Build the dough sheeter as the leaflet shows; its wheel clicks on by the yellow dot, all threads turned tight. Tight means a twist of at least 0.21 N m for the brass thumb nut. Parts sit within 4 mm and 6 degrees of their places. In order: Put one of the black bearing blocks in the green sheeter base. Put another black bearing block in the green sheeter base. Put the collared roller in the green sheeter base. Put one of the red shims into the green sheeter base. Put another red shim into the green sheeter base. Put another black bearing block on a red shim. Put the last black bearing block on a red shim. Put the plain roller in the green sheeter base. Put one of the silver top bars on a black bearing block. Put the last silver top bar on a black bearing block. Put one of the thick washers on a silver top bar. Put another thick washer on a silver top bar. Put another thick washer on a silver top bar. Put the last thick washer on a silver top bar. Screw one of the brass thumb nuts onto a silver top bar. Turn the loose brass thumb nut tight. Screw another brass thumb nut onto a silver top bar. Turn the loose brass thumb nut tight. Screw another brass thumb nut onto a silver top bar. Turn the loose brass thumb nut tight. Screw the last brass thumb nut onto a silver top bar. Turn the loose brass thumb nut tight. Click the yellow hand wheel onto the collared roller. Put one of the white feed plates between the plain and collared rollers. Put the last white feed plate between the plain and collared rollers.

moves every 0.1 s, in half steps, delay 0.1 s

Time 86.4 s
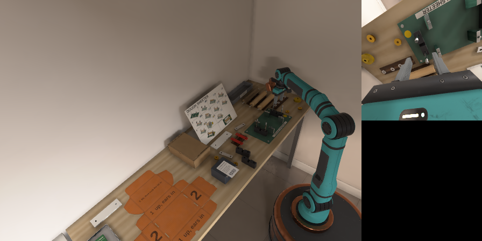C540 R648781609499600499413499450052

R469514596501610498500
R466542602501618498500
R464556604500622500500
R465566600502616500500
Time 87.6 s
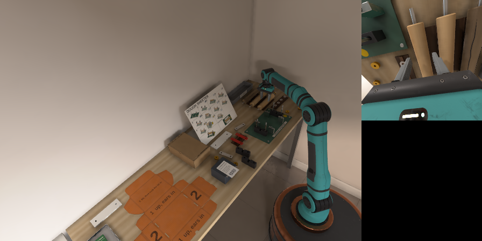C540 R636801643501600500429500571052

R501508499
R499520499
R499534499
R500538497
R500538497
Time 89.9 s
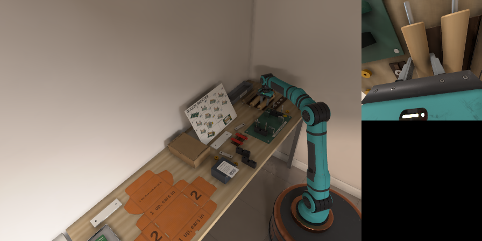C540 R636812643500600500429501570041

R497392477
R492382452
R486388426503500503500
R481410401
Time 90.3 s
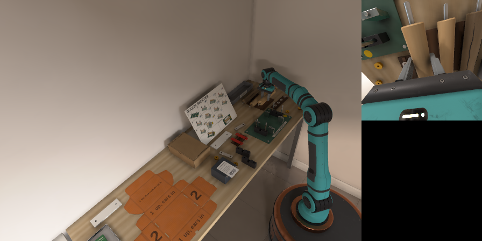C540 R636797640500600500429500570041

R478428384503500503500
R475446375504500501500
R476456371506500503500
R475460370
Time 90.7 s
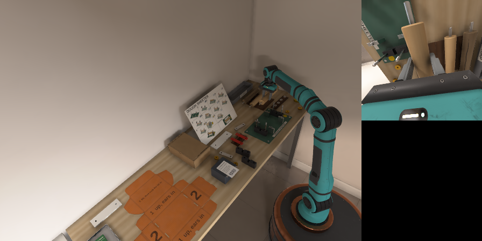C540 R632784621498600502429497570041

R476460368504500504500
R473466368
R475478370503500503500
R476510383503500503500
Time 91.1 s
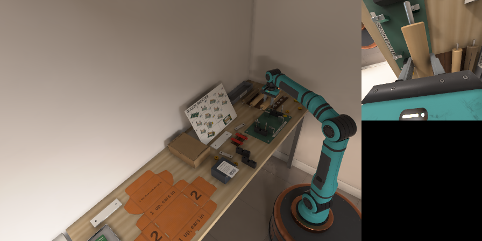C540 R627778599496600504429494570041

R482544402
R489580435
R494600463501500501500
R497592483
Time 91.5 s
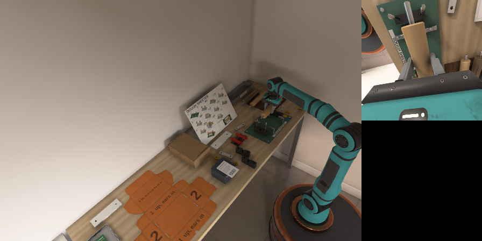C540 R623784581495600506429492570041

R500570492
R501536496
hold
hold
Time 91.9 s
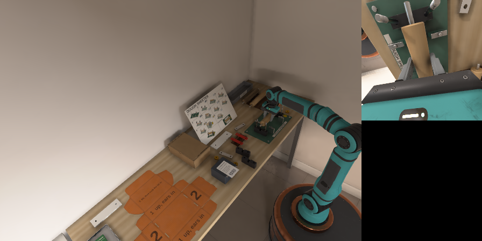C540 R623798579494600506429492570041

hold
R501504499501498499500
R501512499
R501512499
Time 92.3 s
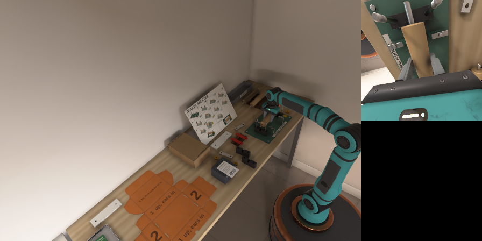C540 R623800579494600506429492570041

R501506499
R501508499
R501514499
R500522497
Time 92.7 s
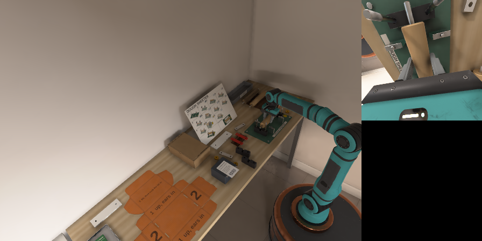C540 R623802579494600506429492570041

R501524496
R500520497
R500514500
R501506499
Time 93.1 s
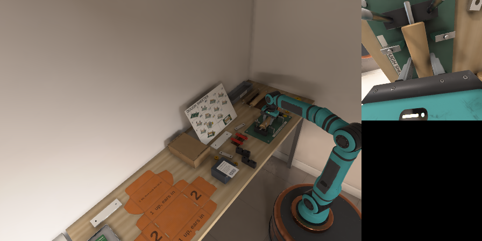C540 R623807579494600506429492570041

R504502496
R503500494
R501500496
hold
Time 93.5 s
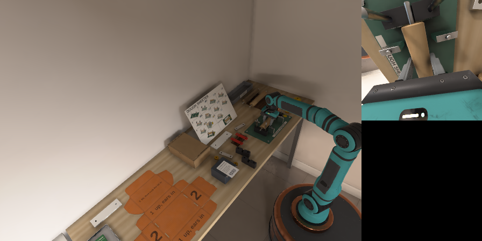C540 R623808579494600506429492570041

R500498500
hold
hold
hold
R500496497
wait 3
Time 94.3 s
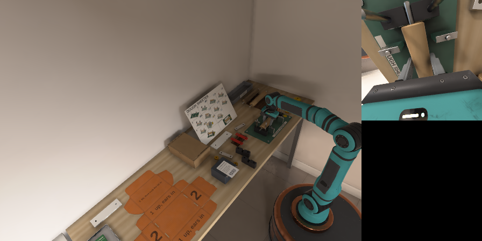C540 R623808579494600506429492570041

R501498499500500500510
R501498499500500500507
hold
hold
R501496496
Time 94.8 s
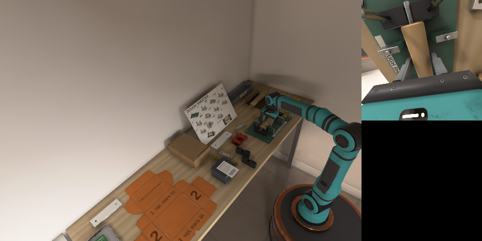C540 R623808580494600506429492570048

R501480496
R503460494
R503422492500498500500
R500392489500494500500
R473378481501476499500
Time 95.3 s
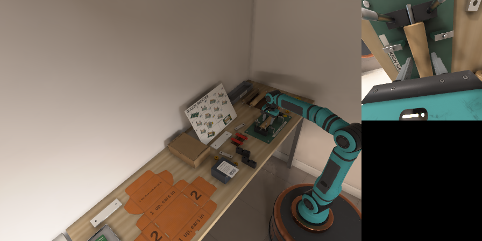C540 R623803579495600506429492570048

R441386476502454496487
R403420469500432494500
R378452465500414493500
R363482463500402493500
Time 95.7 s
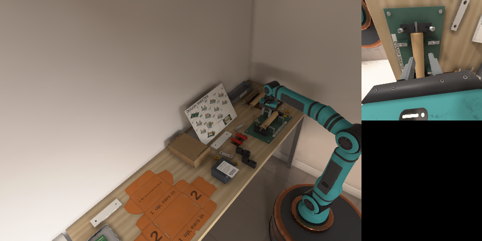C540 R615783576495600506415493551035

R358494464499392494500
R356506463498390494500
R356512463497390494500
R364536465496398496500
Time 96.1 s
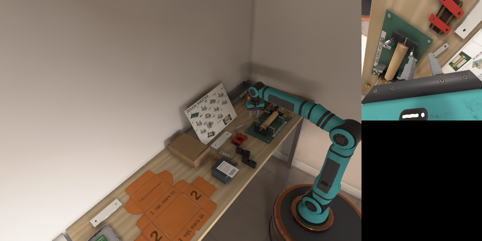C540 R591781570498600503400498492035

R378564468497406497500
R412598476496426498500
R446618484498448499500
R477612490500470500500
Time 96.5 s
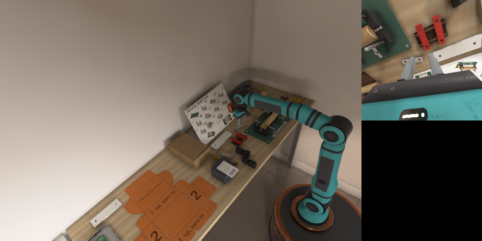C540 R569791565500600501421500439035

R491592495
R500554497
R501524499
hold
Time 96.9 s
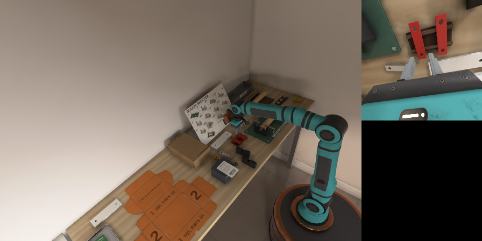C540 R566808564500600501429501429035

hold
hold
hold
R501498499
R500498500
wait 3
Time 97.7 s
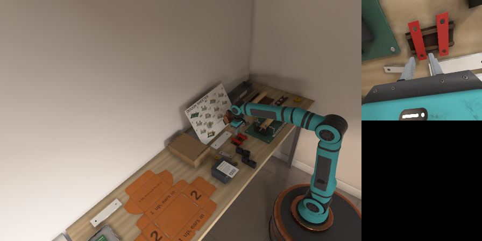C540 R566809564500600501429500429035

R501510499
R500520500
R500524500
R500520500
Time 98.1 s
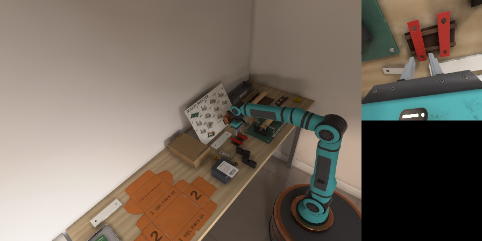C540 R566811564500600501429500429035

hold
hold
hold
R500498497500500500480
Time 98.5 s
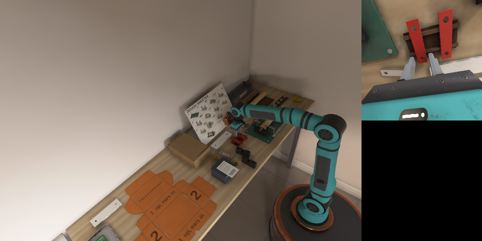C540 R566813564500600501429500429035

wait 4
R501498499500500500492
hold
hold
R503480497
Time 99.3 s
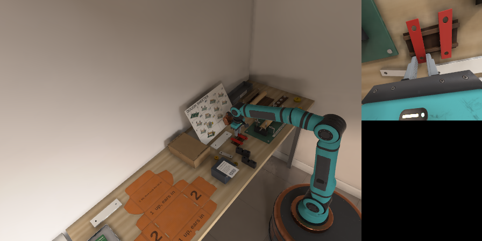C540 R566813564500600500429500429023

R504458499
R517424500
R535400504
R564394507
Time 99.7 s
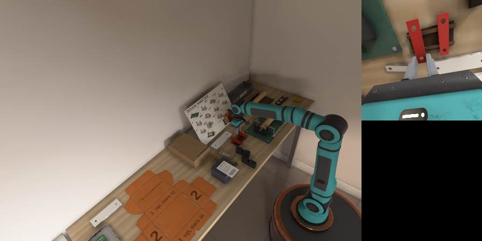C540 R567806564500600500429500429023

R586400510
R605416514
R615426515
R615438515
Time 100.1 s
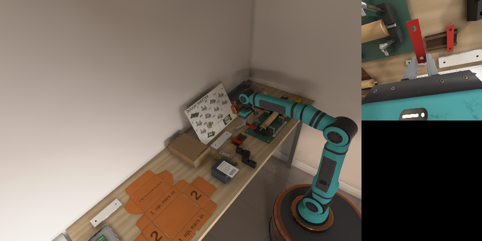C540 R582789567500600500429500429023

R605450514
R578474510
R551496506
R525508503
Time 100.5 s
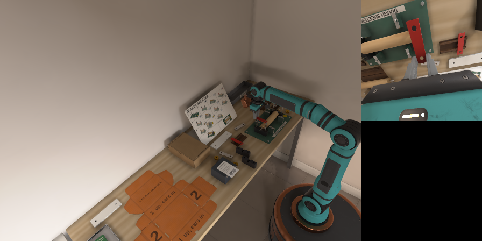C540 R599782569500600500429500429023

R511504500
hold
hold
R503504497500498500500
R503512497
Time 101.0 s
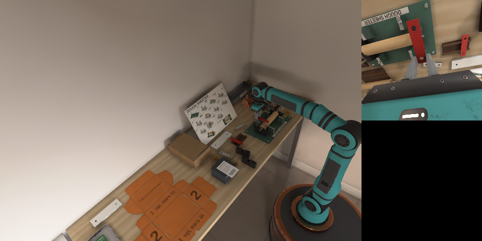C540 R601783570500600500429500429023

R501518499
R500522497
R500536497
R501556499
